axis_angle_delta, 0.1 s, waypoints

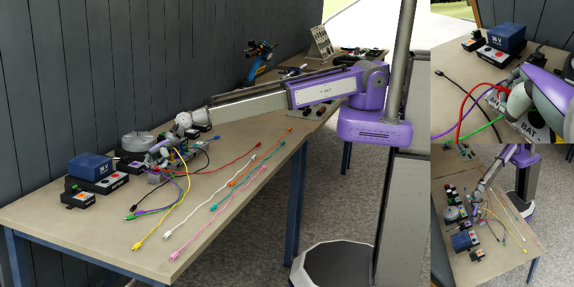R 806 470 37, -22 58 -79, 97 18 -15, 0, tips 17 39 101, 19 60 104, 7 32 70, -8 28 63, -17 31 56. Base. Camera 110 1986 805, 27 -89 -37, -96 -29 1

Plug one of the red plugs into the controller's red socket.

position: -0.6 -0.3 3.2; rotation: 0.95 -0.28 -0.13 0.6; gripper: 0.0; thumb: 0.5 2.3 -1.6; index: 0.7 -2.5 -2.1; middle: 0.0 0.0 0.0; ring: 0.0 0.0 -0.1; little: 0.1 0.0 0.0
base: 0.0 0.0 0.0
